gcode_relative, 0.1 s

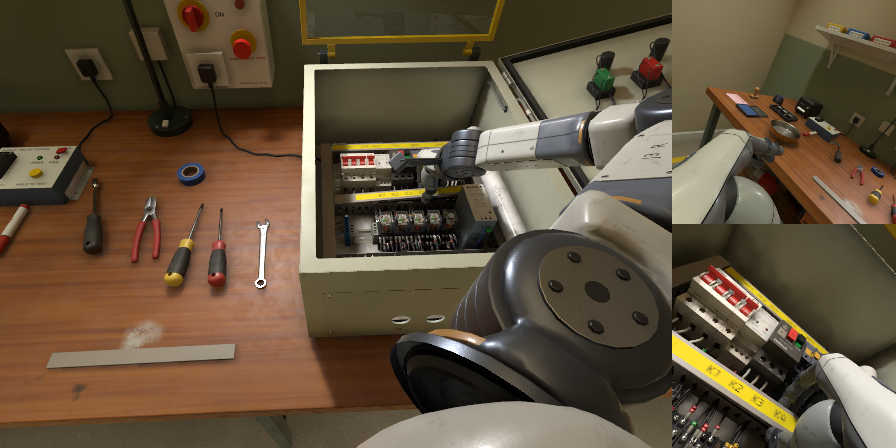R 310 -566 812, -2 -2 -100, 72 -69 0, 19, tips 15 31 123, 16 64 124, 4 64 125, -12 64 122, -28 63 110. L 275 336 936, 39 -82 -42, -92 -36 -14, 96, tips 15 12 123, 21 -106 124, 4 -106 125, -13 -107 122, -28 -104 102. Camera 91 -55 1371, 42 -46 -79, -74 -68 0

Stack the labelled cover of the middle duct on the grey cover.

T1 G91 G1 X-0.2 Y0.0 Z3.3 A0.0 B0.0 C0.0 S3.8
